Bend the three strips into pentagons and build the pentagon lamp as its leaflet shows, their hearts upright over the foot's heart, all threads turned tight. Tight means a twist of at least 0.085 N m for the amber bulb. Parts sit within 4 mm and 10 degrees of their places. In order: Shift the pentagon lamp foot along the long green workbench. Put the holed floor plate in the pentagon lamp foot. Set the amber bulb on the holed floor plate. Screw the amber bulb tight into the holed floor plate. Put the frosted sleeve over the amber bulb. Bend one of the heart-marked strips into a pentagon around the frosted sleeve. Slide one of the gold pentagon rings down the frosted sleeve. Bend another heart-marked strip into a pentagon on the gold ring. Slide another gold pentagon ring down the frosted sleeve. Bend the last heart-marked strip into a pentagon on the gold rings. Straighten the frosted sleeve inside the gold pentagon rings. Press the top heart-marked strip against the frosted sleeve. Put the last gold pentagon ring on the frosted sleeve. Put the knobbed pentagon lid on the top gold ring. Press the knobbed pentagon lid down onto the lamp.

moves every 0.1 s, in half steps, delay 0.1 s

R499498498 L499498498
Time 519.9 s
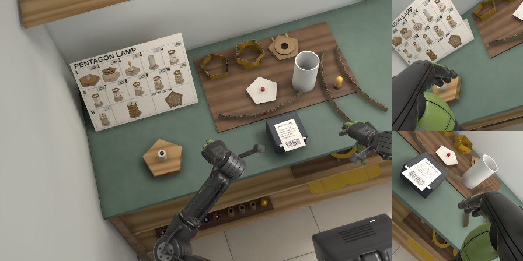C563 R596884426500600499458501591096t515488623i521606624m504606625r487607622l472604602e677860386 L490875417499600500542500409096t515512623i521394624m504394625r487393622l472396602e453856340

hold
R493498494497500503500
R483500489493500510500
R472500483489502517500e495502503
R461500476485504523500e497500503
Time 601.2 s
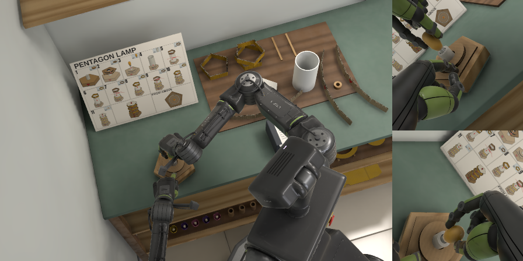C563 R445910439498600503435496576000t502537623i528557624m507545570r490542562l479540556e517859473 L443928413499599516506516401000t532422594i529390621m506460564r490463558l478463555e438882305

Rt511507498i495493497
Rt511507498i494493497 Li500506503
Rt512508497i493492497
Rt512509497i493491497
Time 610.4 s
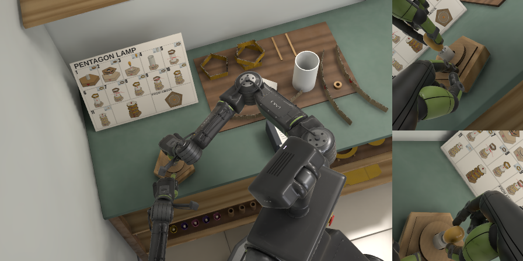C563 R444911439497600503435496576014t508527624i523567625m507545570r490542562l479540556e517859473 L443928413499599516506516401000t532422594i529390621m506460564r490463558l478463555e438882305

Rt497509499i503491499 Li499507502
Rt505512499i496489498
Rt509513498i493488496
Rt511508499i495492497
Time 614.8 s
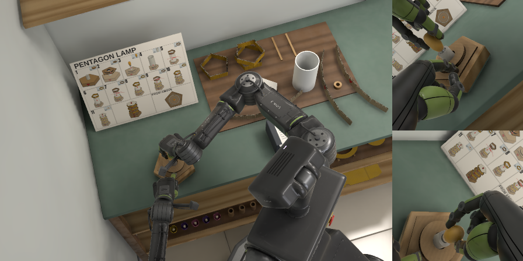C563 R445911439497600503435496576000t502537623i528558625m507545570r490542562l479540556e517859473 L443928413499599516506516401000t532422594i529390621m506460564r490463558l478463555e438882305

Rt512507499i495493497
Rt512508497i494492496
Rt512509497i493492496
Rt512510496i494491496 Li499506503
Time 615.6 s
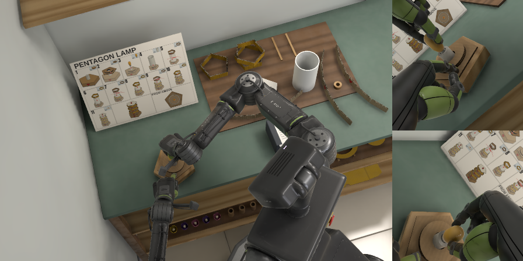C563 R445911439497600503435496576008t513531624i517564625m507545570r490542562l479540556e517859473 L443928413499599516506516401000t532422594i529390622m506460564r490463558l478463555e438882305

Rt503496500i498505500 L501508496
Rt501495500
Rt496497499i504502499 Li500504501
Rt488501500i510499500
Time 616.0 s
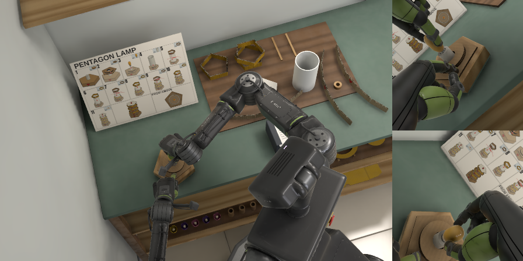C563 R445911439497600503435496576015t516527624i515568625m507545570r490542562l479540556e517859473 L443928413499599516506516401000t532422594i528390622m506460564r490463558l478463555e438882305

Rt484506500i514495500 L502508499
Rt486507500i512493500 Li500506501
Rt495509499i505492499
Rt505511499i498489498 Li500506502
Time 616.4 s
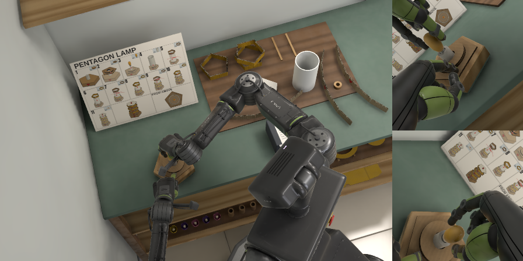C563 R445911439497600503435496576007t500532624i530563625m507545570r490542562l479540556e517859473 L443928413499599516506516401000t532422594i529390621m506460564r490463558l478463555e438882305

Rt510513499i493487497 Li500507502
Rt511508500i494491498
Ri495492497
R502500501t511507498i495492496
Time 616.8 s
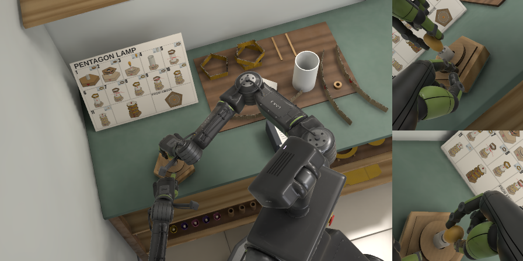C563 R445911439497600503435496576000t503536624i527558625m507545570r490542562l479540556e517859473 L443928413499599516506516401000t532422594i529390621m506460564r490463558l478463555e438882305

Rt511508497i494492496 Li499506503
Rt512508496i494492496 L501508496
Rt512509496i494491496 Li499507503
Rt512511496i495490496
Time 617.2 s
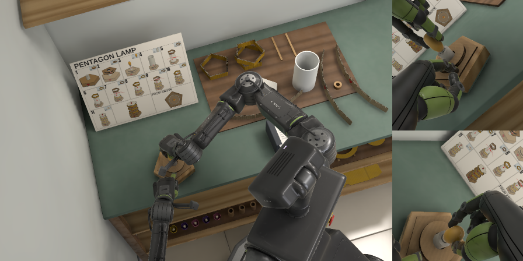C563 R445911439497600503435496576006t507533624i523562625m507545570r490542562l479540556e517859473 L443928413499599516506516401000t532422594i529390621m506460564r490463558l478463555e438882305

Rt510512496i495489496
Rt508513496
Rt503500500i497501500
Rt502497500i499503500
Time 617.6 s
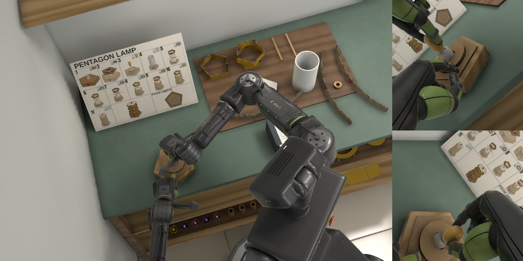C563 R445912439497600503435496576009t516531624i515564625m507545570r490542562l479540556e517859473 L443928413499599516506516401000t532422594i529390621m506460564r490463558l478463555e438882305

Rt501495500i499505500
Rt498496500i502503500
Rt491499500i508501500
Rt486504500i514496500
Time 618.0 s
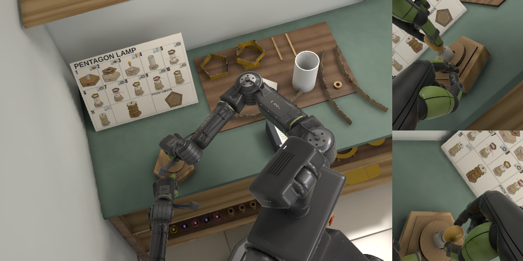C563 R445912439497600503435496576015t515526624i516568625m507545570r490542562l479540556e517859473 L443928413499599516506516401000t532422594i529390621m506460564r490463558l478463555e438882305

Rt485508500i514493500
Rt492509499i508492499
Rt501510499i500491499
Rt508512498i494488497
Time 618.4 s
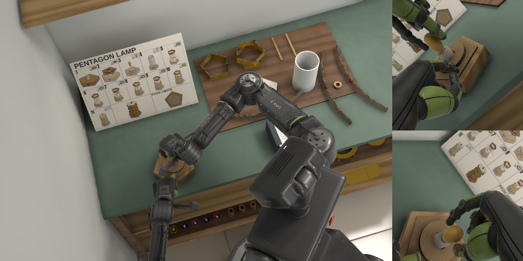C563 R445912439497600503435496576002t501535624i530560625m507545570r490542562l479540556e517859473 L443928413499599516506516401000t532422594i529390621m506460564r490463558l478463555e438882305

Rt510512498i493488496
Rt510507499i495492497
Rt511507499i495492497
Rt511507498i494492497
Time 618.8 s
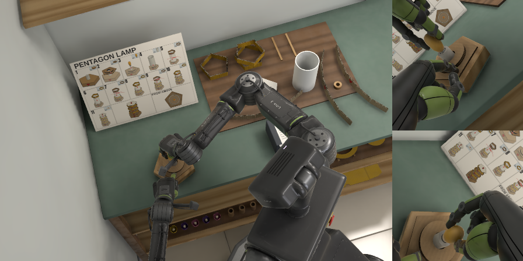C563 R445911439497600503435496576000t503536624i527558625m507545570r490542562l479540556e517859473 L443928413499599516506516401000t532422594i529390621m506460564r490463558l478463555e438882305

Rt512508497i494492496
Rt512509497i494491496
Rt512510496i494490496
Rt512511496
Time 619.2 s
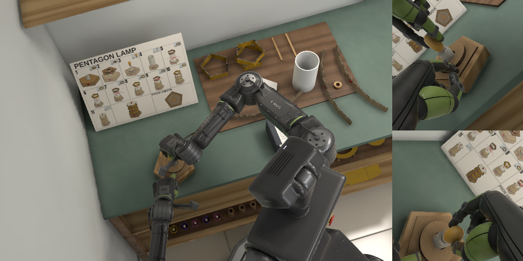C563 R445912439497600503435496576007t509532624i521563625m507545570r490542562l479540556e517859473 L443928413499599516506516401000t532422594i529390621m506460564r490463558l478463555e438882305

Ri497489496
Rt508513496i499488496 Li500506502
R501498498t503499500i498502500
Rt501496500i498505500
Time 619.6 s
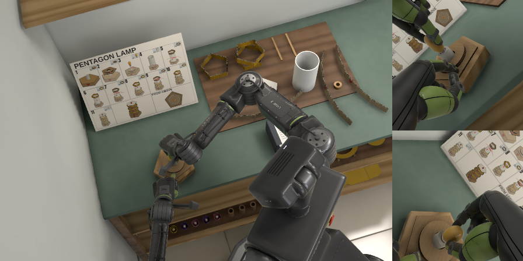C563 R445912439498600503435496576009t516531624i516564625m507545570r490542562l479540556e517859473 L443928413499599516506516401000t532422594i529391621m506460564r490463558l478463555e438882305

Rt500496500i500505500
R500500500t494497500i505503500
Rt488502500i512498500
Rt484506500i514494500 Li499506502
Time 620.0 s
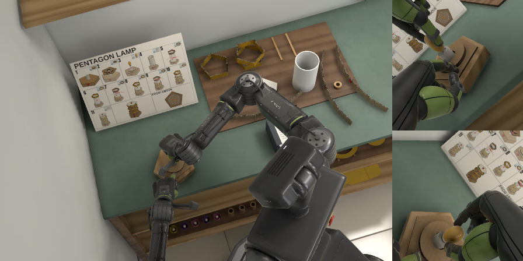C563 R444912439497600503435496576015t513526624i518569625m507545570r490542562l479540556e517859473 L443928413499599516506516401000t532422594i529390621m506460564r490463558l478463555e438882305

R502498499t489508500i511492500
Rt497509499i503491499
Rt505511499i496489498
Rt509512498i493488496
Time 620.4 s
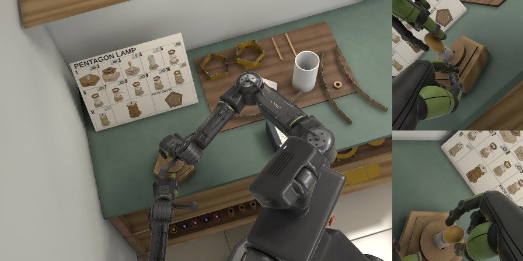C563 R445912439497600503435496576002t501535624i530559625m507545570r490542562l479540556e517859473 L443928413499599516506516401000t532422594i529390621m506460564r490463558l478463555e438882305

Rt511508499i495492497
hold
Rt511507498i495493497 Li499506502
Rt511508498i494492497
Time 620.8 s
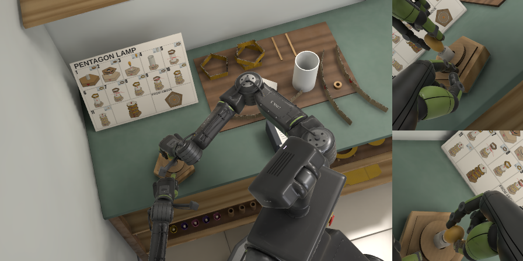C563 R445912439497600503435496576001t503536624i527558625m507545570r490542562l479540556e517859473 L443928413499599516506516401000t532422594i529390621m506460564r490463558l478463555e438882305

Rt512508497i493492496
Rt512510497i494491496
Rt512511496i495490496
Ri496489496
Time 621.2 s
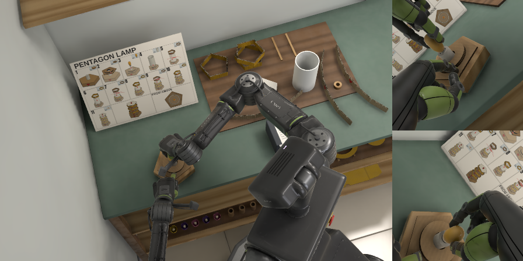C563 R445912439497600503435496576007t510532624i520563625m507545570r490542562l479540556e517859473 L443928413499599516506516401000t532422594i528390621m506460564r490463558l478463555e438882305

Rt509513495 Li500505502
Rt504499500i497501500
Rt502496500i498504500
Rt501496500i499505500
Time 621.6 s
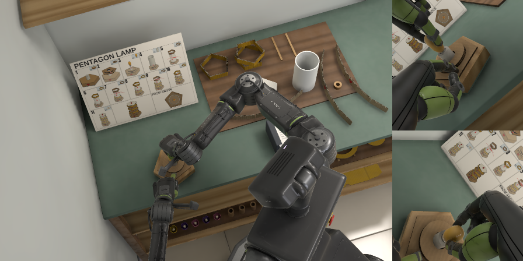C563 R445912439497600503435496576011t516529624i515566625m507545570r490542562l479540556e517859473 L443928413499599516506516401000t532422594i529390621m506460564r490463558l478463555e438882305

Rt497497500i503503500
Rt490500500i509500500 Li500506502
Rt485505500i514495500
Rt485507500i513493500
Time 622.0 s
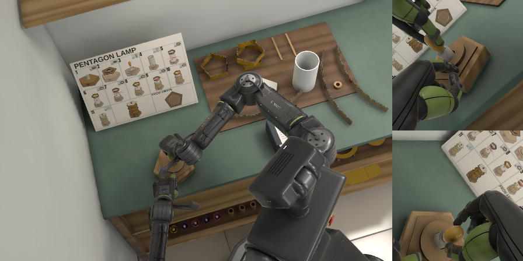C563 R445912439497600503435496576013t507528624i523567625m507545570r490542562l479540556e517859473 L443928413499599516506516401000t532422594i529390621m506460564r490463558l478463555e438882305

Rt493509499i506492499
Rt503510499i499490498
Rt510513498i494488497
Rt511508499
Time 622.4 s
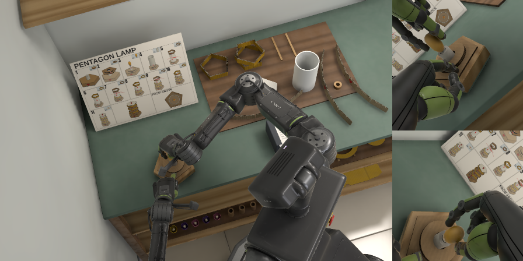C563 R445912439497600503435496576000t501536624i529558624m507545570r490542562l479540556e517859473 L443928413499599516506516401000t532422594i529390621m506460564r490463558l478463555e438882305

Rt510507499i495492497 Li499506502
Rt511507499i495492497
Rt511507498i494492497
Rt512508497i494492496
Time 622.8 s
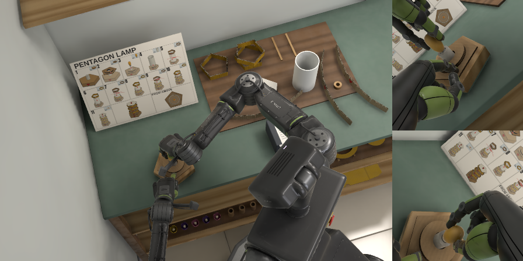C563 R445912439497600503435496576002t504535624i526559625m507545570r490542562l479540556e517859473 L443928413499599516506516401000t532422594i529390621m506460564r490463558l478463555e438882305

R502500501t512509496i494491496
Rt512511496i494490496
Rt511512496i495489496
hold
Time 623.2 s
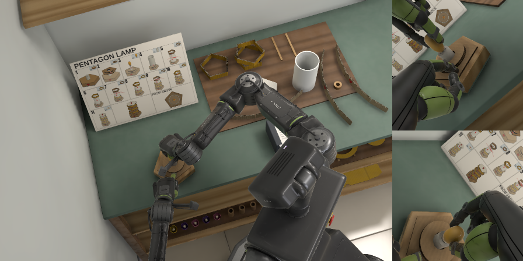C563 R445912439497600503435496576008t511531624i519563625m507545570r490542562l479540556e517859473 L443928413499599516506516401000t532422594i529390621m506460564r490463558l478463555e438882305

Rt504500500i498501500
Rt502498499i499503500
Rt501496499i499505500
Rt499497500i500504500
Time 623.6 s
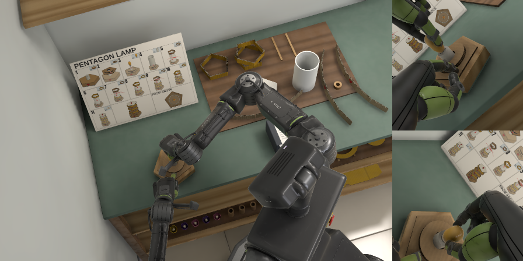C563 R445912439497600503435496576011t516529624i515566625m507545570r490542562l479540556e517859473 L443928413499599516506516401000t532422594i529390621m506460564r490463558l478463555e438882305

Rt492498500i506502500
Rt486503500i512497500
Rt485507500i515493500
Rt491508500i510492500
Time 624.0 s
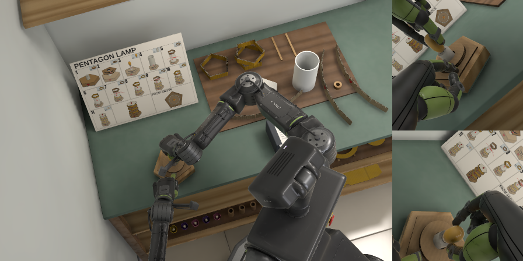C563 R445912439497600503435496576013t506528624i524567625m507545570r490542562l479540556e517859473 L443928413499599516506516401000t532422594i529390621m506460564r490463558l478463555e438882305

Rt499510500i502491499
Rt507512499i495489497
Rt510512498i493488496
Rt511507499i495492497
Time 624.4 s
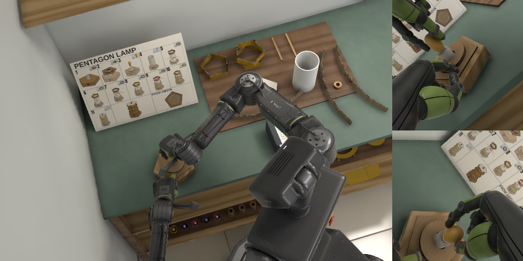C563 R445912439498600503435496576000t502537624i529558625m507545570r490542562l479540556e517859473 L443928413499599516506516401000t532422594i529390621m506460564r490463558l478463555e438882305

Ri495492497
Rt511507498i494492497
Rt511508497
Rt512509497i494492496
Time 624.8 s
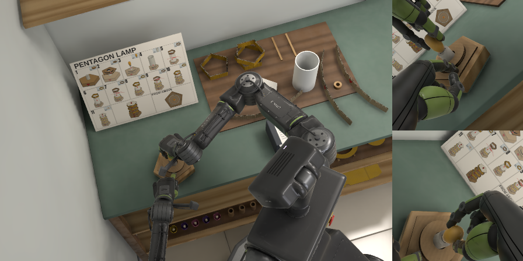C563 R445912439497600503435496576003t505534624i525560625m507545570r490542562l479540556e517859473 L443928413499599516506516401000t532422594i529390621m506460564r490463558l478463555e438882305

Rt512510496i494491496 Li500507503
Rt512511496i494490496
Ri496489496
Rt508513496 Li500506502
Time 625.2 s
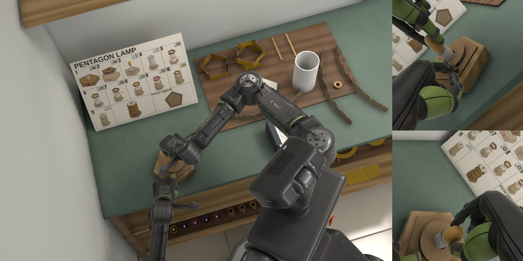C563 R445912439497600503435496576008t512531624i518563625m507545570r490542562l479540556e517859473 L443928413499599516506516401000t532422594i529390622m506460564r490463558l478463555e438882305

R501498498t503499500i498502500 Li500505502
R501498498t503496500i499505500 L503508497
Rt501496500 Li500505501
Rt496497500i504503500 Li500504501
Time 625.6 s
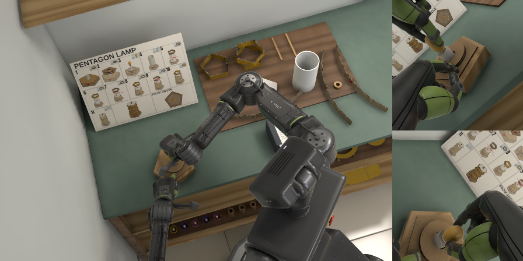C563 R445912439497600503435496576013t516528624i515567625m507545570r490542562l479540556e517859473 L443928413499599516506516401000t532422594i529390622m506460564r490463558l478463555e438882305

Rt488501500i510499500
Rt484505500i514495500 Li499506502
Rt486508500i512493500
Rt495509499i505492499
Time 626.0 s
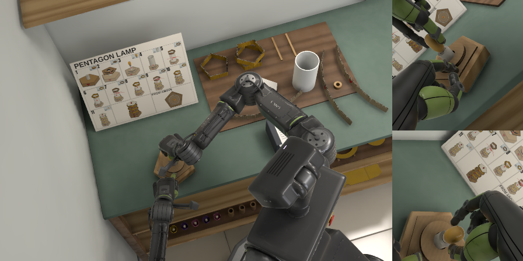C563 R445912439497600503435496576011t503529624i527565625m507545570r490542562l479540556e517859473 L443928413499599516506516401000t532422594i529390621m506460564r490463558l478463555e438882305

Rt505511499i498489498
Rt510513498i493487497
Rt511508499i494491497
hold
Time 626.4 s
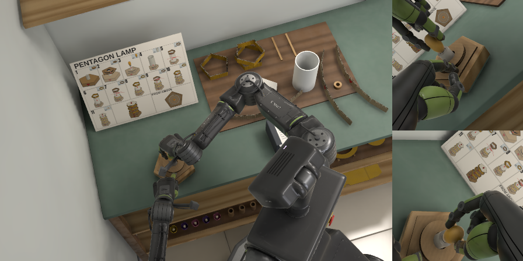C563 R445912439497600503435496576000t502537624i527558625m507545570r490542562l479540556e517859473 L443928413499599516506516401000t532422594i529390621m506460564r490463558l478463555e438882305

Rt511507499i495493497
R502500501t512508498i495492497
Rt512508497i494492496 Li500506502
Rt512510496i494491496
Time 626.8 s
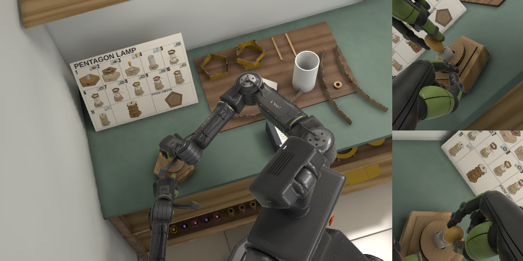C563 R445912439497600503435496576004t505534624i525560625m507545570r490542562l479540556e517859473 L443928413499599516506516401000t532422594i529390621m506460564r490463558l478463555e438882305

Rt512511496i494490496
Rt511512496
Ri498489496
Rt504500499i498501500
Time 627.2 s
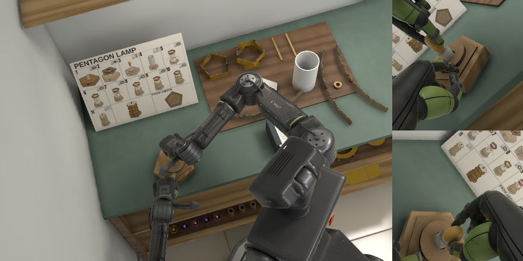C563 R445912439497600503435496576009t514530624i517563625m507545570r490542562l479540556e517860473 L443928413499599516506516401000t532422594i529390621m506460564r490463558l478463555e438882305

Rt502497499i498504500
Rt502496499i499505500
Rt498497500i501504500
Rt491499500i508501500
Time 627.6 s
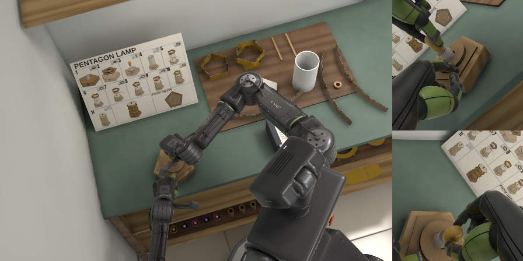C563 R445912439497600503435496576014t517527623i515567625m507545570r490542562l479540556e517860473 L443928413499599516506516401000t532422594i529390621m506460564r490463558l478463555e438882305

Rt485504500i513496500
Rt485507500i514493500
Rt492508500i508492499
Rt501510500i500491499 Li499506502
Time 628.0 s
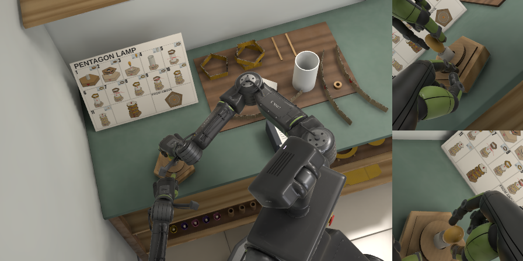C563 R445912439497600503435496576008t501531624i529564625m507545570r490542562l479540556e517860473 L443928413499599516506516401000t532422594i529390621m506460564r490463558l478463555e438882305

Rt508512499i494488497
Rt510512498i493488496
Rt510507499i495492497
Rt511507499
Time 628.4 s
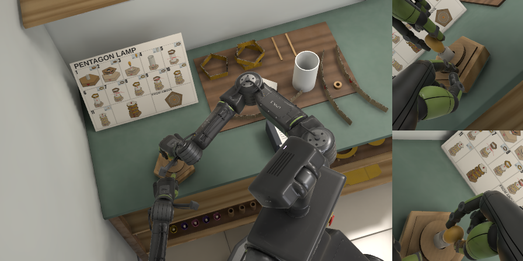C563 R445912439497600503435496576000t502536624i527558625m507545570r490542562l479540556e517860473 L443928413499599516506516401000t532422594i529390621m506460564r490463558l478463555e438882305

Rt511507498i495493497
Rt512508497i494492496
Rt512509496i493492496
Rt512510496i494491496
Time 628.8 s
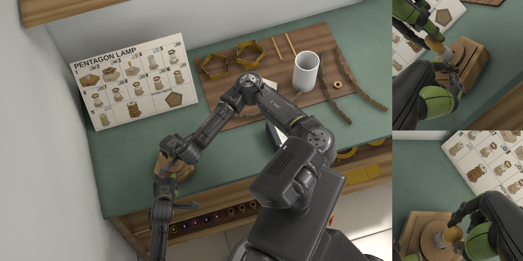C563 R445912439497600503435496576006t507532624i522562625m507545570r490542562l479540556e517860473 L443928413499599516506516401000t532422594i529390621m506460564r490463558l478463555e438882305

Rt511512496i495490496
Rt510513496 Li500505502
Ri499488497
Rt504498500i498502500
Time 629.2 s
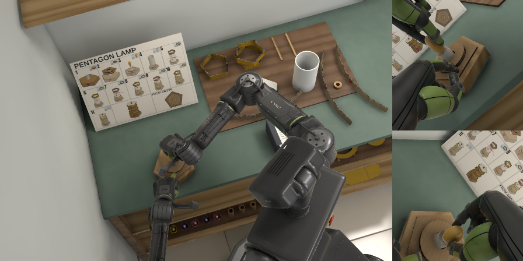C563 R445912439497600503435496576008t513531624i516563625m507545570r490542562l479540556e517860473 L443928413499599516506516401000t532422594i529390621m506460564r490463558l478463555e438882305

Rt504496500i499505500
Rt502496500
R501500498t494498500i505503500
Rt487502500i511499500
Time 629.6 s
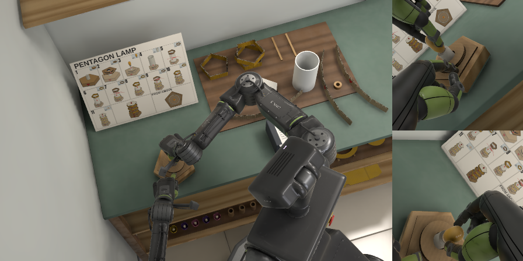C563 R444912439497600503435496576015t515527624i516568625m507545570r490542562l479540556e517860473 L443928413499599516506516401000t532422594i529390621m506460564r490463558l478463555e438882305

R502500501t485506500i515494500
Rt489508500i511492500
Rt497509499i503491499
Rt505511499i496489498
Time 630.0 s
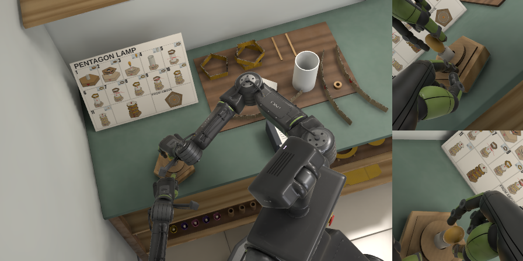C563 R444912439497600503435496576006t500532624i531562625m507545570r490542562l479540556e517860473 L443928413499599516506516401000t532422594i529390621m506460564r490463558l478463555e438882305

Rt510512498i493488496
Rt511508499i495492497
Rt511507499 Li499506502
Rt511507498i495493497
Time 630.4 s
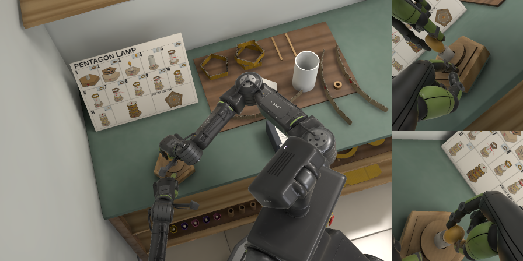C563 R445912439497600503435496576000t502536624i527558625m507545570r490542562l479540556e517860473 L443928413499599516506516401000t532422594i529390621m506460564r490463558l478463555e438882305

Rt512508498i494493497
Rt513508497i493493496
Rt514509497
Rt515510497i495491497 Li500507502
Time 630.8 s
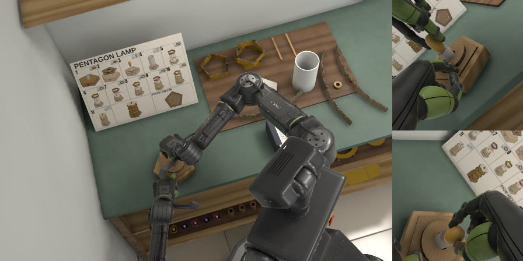C563 R444913439497600503434496575004t503533623i521561624m507545570r490542562l479540556e517860473 L443928413499599516506516401000t532422594i529390621m506460564r490463558l478463555e438882305

Rt516511497i496491497
hold
Rt511510497i498491497
Rt509504499i498498499 L501508496
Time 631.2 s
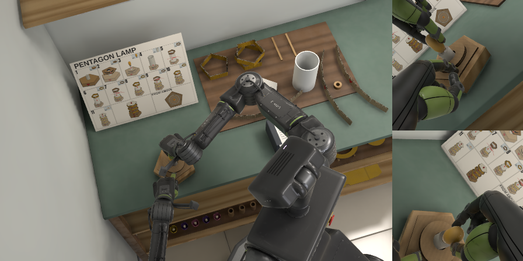C563 R445913439498600503435496576007t508531623i517562625m507545570r490542562l479540556e517860473 L443928413499599516506516401000t532422594i528391621m506460564r490463558l478463555e438882305

Rt508496500i498505500
Rt508495500i499507500
hold
Rt501498500
